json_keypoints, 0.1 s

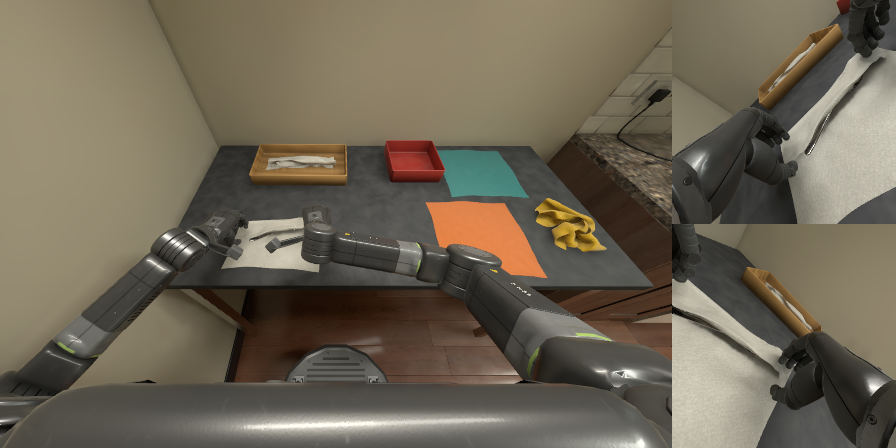R 470 70 40, 29 0 -96, 94 17 28, 35, tips 15 22 124, 21 71 125, 4 72 125, -12 72 121, -28 74 109. L 452 288 39, 29 0 -96, -94 17 -28, 35, tips 15 -22 124, 21 -71 125, 4 -72 125, -12 -73 122, -28 -75 109. Base. Head 0 53. Camera 67 2 593, 60 0 -80, 0 -100 0
{"right": {"points": [435.1, 70.2, 154.6, 443.8, 65.3, 31.9, 495.7, 74.9, 47.6], "thumb": [15.3, 21.6, 124.1], "index": [21.1, 71.3, 125.2], "middle": [4.0, 72.0, 125.1], "ring": [-12.2, 72.1, 121.3], "little": [-27.8, 74.1, 109.0]}, "left": {"points": [418.0, 287.7, 154.1, 426.4, 292.6, 31.3, 478.5, 283.3, 46.9], "thumb": [14.9, -21.5, 124.2], "index": [20.9, -71.3, 125.5], "middle": [4.0, -72.1, 125.4], "ring": [-12.3, -72.7, 121.6], "little": [-27.8, -74.7, 109.4]}, "base": [0.0, 0.0, 0.000], "head": [0.000, 0.918]}

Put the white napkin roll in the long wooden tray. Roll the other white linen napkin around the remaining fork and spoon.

{"right": {"points": [437.2, 70.3, 167.5, 437.0, 65.3, 44.4, 490.4, 75.0, 56.4], "thumb": [15.5, 21.2, 124.1], "index": [21.0, 71.5, 125.1], "middle": [4.0, 72.2, 125.1], "ring": [-12.2, 72.3, 121.3], "little": [-27.8, 74.4, 108.9]}, "left": {"points": [420.0, 288.2, 167.6, 419.4, 293.2, 44.5, 473.0, 283.7, 56.5], "thumb": [15.1, -21.1, 124.2], "index": [20.8, -71.5, 125.5], "middle": [4.1, -72.3, 125.3], "ring": [-12.3, -72.9, 121.6], "little": [-27.7, -75.0, 109.4]}}
